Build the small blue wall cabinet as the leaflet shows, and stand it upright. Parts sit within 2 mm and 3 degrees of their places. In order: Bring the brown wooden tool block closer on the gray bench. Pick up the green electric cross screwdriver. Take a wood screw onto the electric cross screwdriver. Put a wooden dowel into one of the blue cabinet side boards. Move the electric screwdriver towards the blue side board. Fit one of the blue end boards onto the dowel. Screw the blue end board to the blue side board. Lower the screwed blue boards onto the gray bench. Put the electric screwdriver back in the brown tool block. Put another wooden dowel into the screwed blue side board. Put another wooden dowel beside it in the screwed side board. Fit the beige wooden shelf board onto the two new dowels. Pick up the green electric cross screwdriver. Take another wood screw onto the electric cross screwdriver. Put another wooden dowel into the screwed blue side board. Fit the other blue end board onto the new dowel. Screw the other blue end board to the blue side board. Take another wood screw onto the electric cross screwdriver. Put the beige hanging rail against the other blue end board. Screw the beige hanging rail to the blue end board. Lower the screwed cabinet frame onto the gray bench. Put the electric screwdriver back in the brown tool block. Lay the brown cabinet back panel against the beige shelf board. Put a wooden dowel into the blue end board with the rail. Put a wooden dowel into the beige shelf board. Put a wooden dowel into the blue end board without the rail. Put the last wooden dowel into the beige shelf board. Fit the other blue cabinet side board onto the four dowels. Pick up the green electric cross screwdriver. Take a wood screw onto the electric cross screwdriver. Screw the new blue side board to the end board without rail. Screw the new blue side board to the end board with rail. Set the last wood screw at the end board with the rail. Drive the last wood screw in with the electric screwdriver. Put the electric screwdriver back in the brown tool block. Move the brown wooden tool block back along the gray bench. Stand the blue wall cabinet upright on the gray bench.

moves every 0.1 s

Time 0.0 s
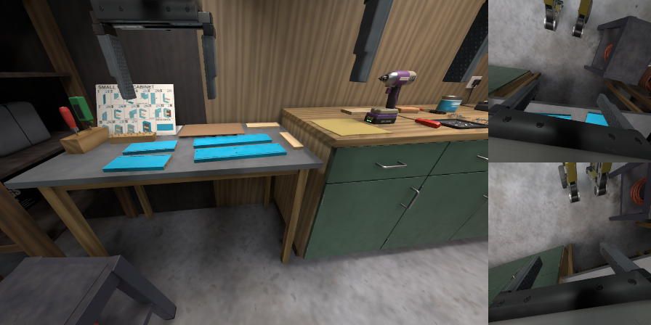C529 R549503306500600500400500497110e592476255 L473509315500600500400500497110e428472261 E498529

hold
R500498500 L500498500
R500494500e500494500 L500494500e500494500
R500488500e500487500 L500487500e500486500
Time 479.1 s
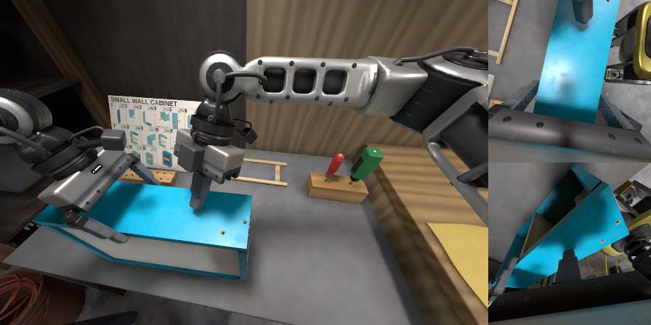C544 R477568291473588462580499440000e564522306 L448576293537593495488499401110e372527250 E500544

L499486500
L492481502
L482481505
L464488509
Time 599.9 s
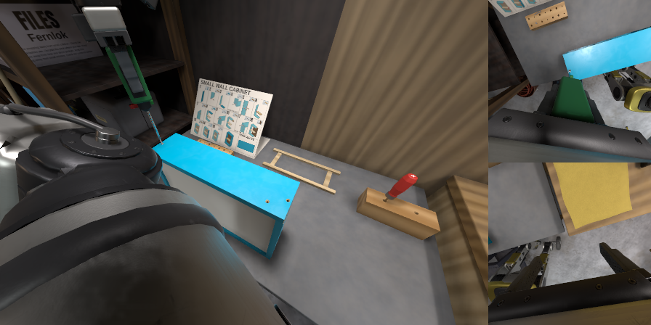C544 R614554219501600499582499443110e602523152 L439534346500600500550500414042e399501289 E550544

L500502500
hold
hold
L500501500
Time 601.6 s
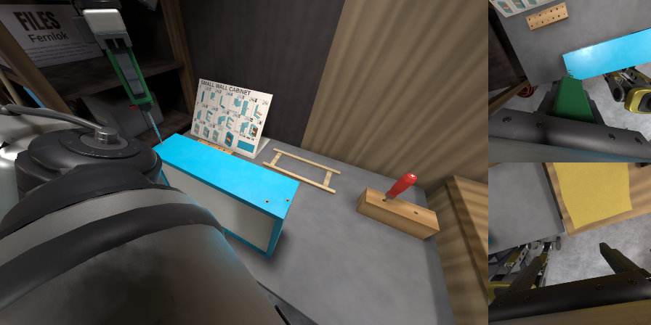C544 R614555219500600500582499443110e602524152 L439534346500600501551501414042e399502289 E550544

hold
hold
hold
hold
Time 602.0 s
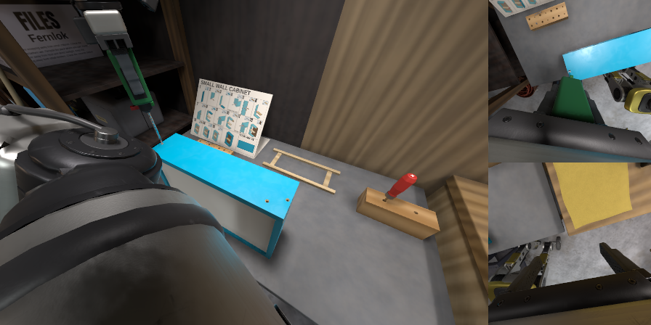C544 R614555219500600500582499443110e602524152 L439535346500600501551501414042e399502289 E550544

L499510501
L499511501
hold
L500511501
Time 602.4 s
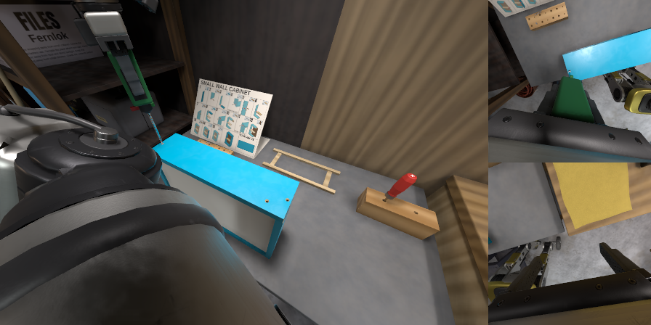C544 R614555219500600500582499443110e602524152 L439535346500600501551501414042e399502289 E550544

L500511501
L500511501
L499512501
hold
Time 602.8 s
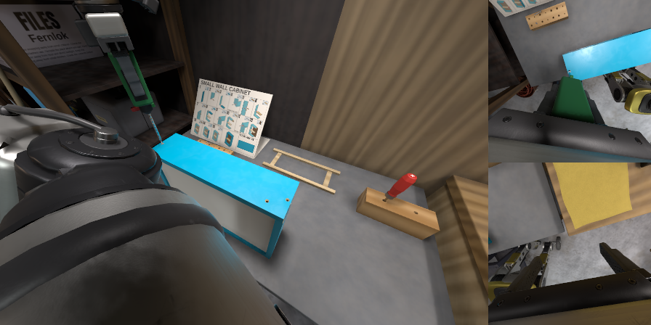C544 R614555219500600500582499443110e602524152 L439536346500600501551501414042e399502289 E550544

hold
hold
L500512501
hold
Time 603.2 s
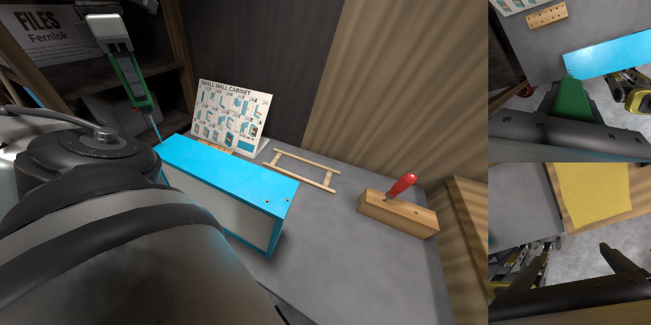C544 R614555219500600500582499443110e602524152 L439536346500600501551501414042e399502289 E550544

hold
hold
L499512501
hold
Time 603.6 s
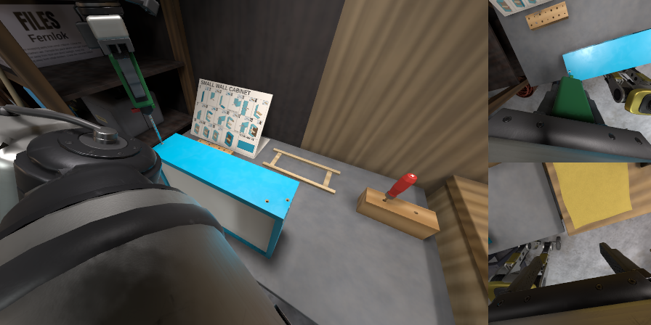C544 R614555219500600500582499443110e602524152 L439536346500600501552501414042e399502289 E550544

L500512501
hold
L500512502
hold
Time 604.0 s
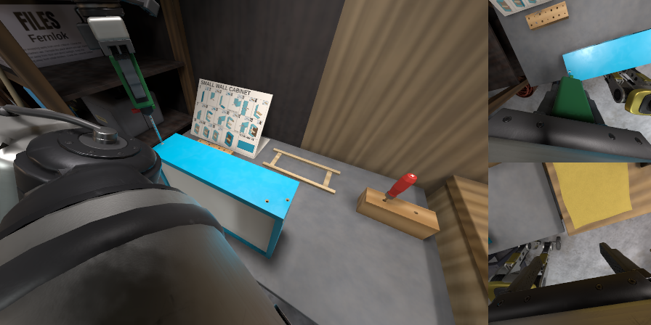C544 R614555219500600500582499443110e602524152 L439537346500600501552501414042e399502289 E550544

L499512501
hold
hold
hold
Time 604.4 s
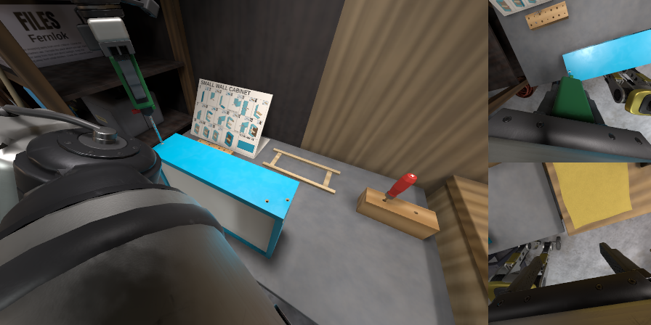C544 R614555219500600500582499443110e602524152 L439537346500600501552501414042e398503289 E550544

hold
hold
L500511501
L500511501
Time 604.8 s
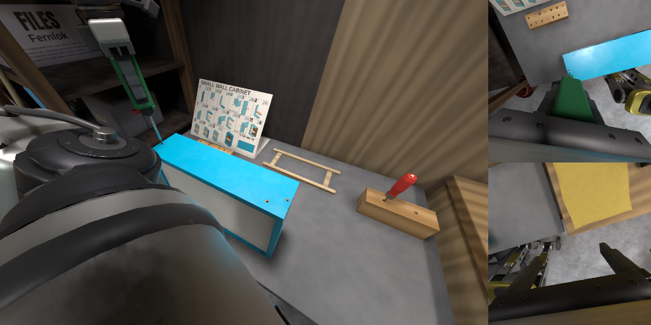C544 R614555219500600500582499443110e602524152 L439537346500600501552501414042e398503289 E550544

L500512501
hold
L500512501
L499513501
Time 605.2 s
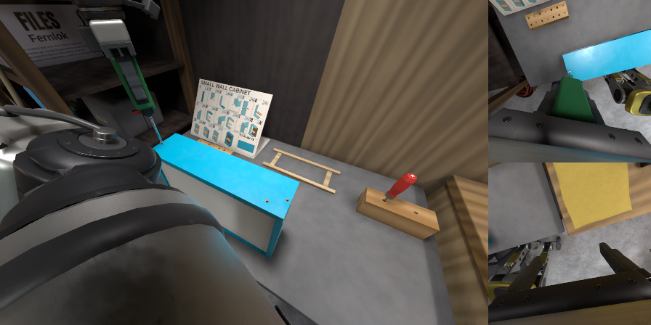C544 R614555219500600500582499443110e602524152 L439538346500600501552501415042e398503289 E550544

hold
hold
hold
hold
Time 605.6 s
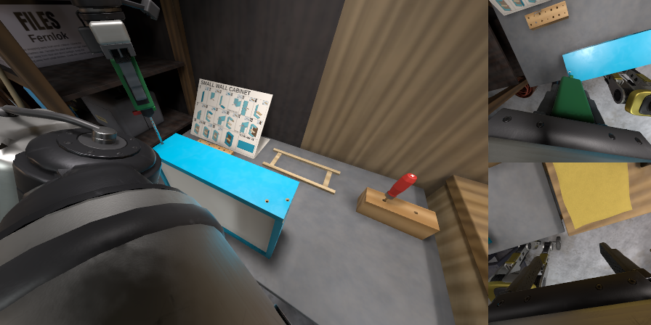C544 R614555219500600500582499443110e602524152 L439538346501600501552501415042e398503289 E550544

L500512501
L500512501
hold
L500513501
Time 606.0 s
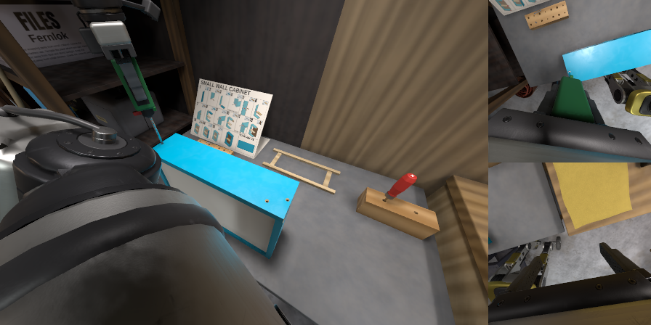C544 R614555219500600500582499443110e602524152 L439538346500600501552501415042e398503289 E550544

hold
hold
hold
hold
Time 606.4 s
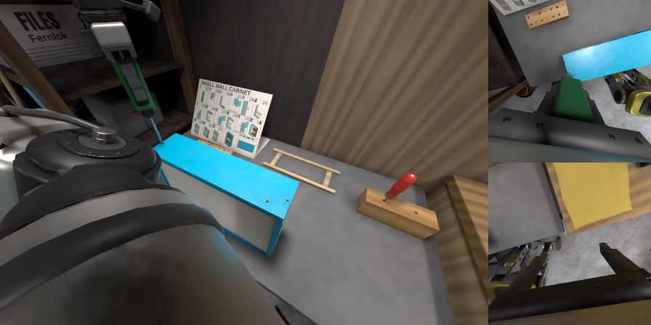C544 R614555219500600500582499443110e602524153 L439538346500600501552501415042e398503289 E550544

hold
L499512501
hold
L499513501
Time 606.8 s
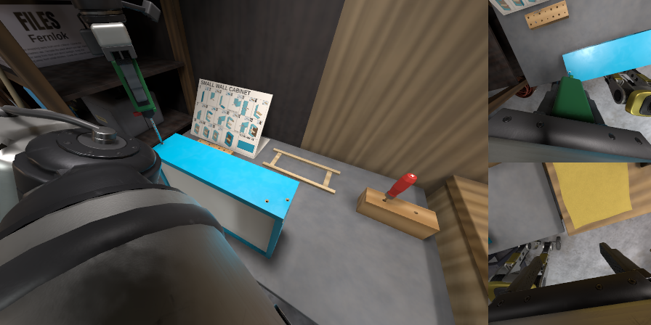C544 R614555219500600500582499443110e602524152 L439539346500600501552501415042e398503289 E550544

hold
hold
hold
hold
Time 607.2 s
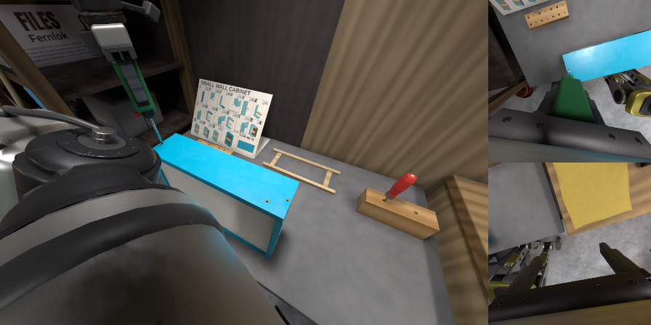C544 R614555219500600500582499443110e602524152 L439539346501600501552501415042e398503288 E550544

L500512501
hold
hold
hold
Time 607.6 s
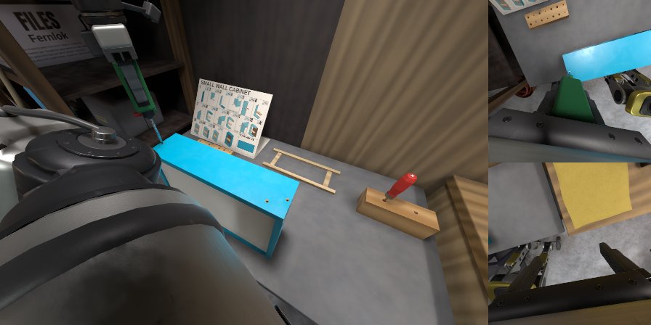C544 R614555219500600500582499443110e602524152 L439539346500600501552501415042e398503288 E550544

L500512501
L500513501
hold
hold
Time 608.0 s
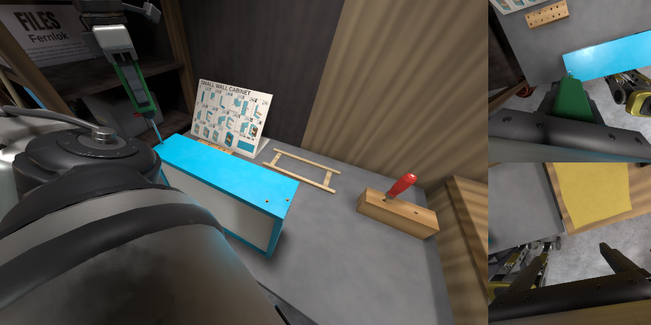C544 R614555219500600500582499443110e602524153 L439539346500600501552501415042e398503289 E550544

hold
L499513501
hold
hold
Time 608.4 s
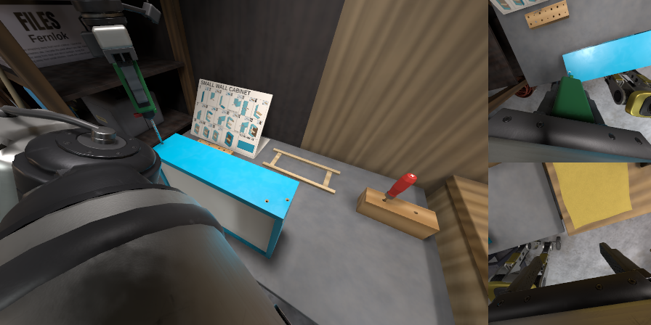C544 R614555219500600500582499443110e602524153 L439539346500600501553501415042e398503288 E550544

hold
L500511502
L500508502
L500503501
L500498500
